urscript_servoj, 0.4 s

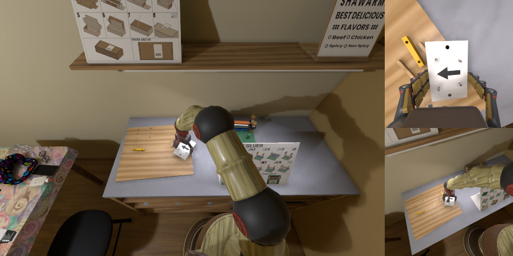R joints -37 32 33 79 0 36 54, 530 381 38, 1 0 -100, -28 -96 0, 99. Torso joints 268. Base. Camera 53 215 931, 60 13 -79, 22 -98 0
servoj([-0.6521, 0.5566, 0.5694, 1.3753, -0.0067, 0.6239, 0.9447])
rq_move(64)
set_torso([0.268])
set_base([0.000, 0.000, 0.0000])

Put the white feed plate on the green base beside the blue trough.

servoj([-0.6140, 0.4674, 0.5361, 1.4129, -0.0010, 0.7159, 0.9625])
rq_move(83)
set_base([0.000, 0.000, 0.0001])
